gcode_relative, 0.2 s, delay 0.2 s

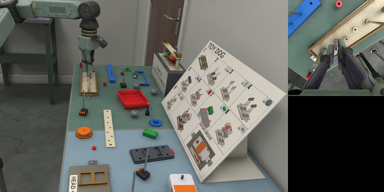R 508 301 56, 0 0 -100, -36 -93 0, 7. Base. Camera 814 -733 497, -5 89 -46, 99 10 10

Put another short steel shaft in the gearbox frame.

G91 G1 X0.0 Y0.0 Z5.8 A0.0 B0.0 C0.0 S17.4
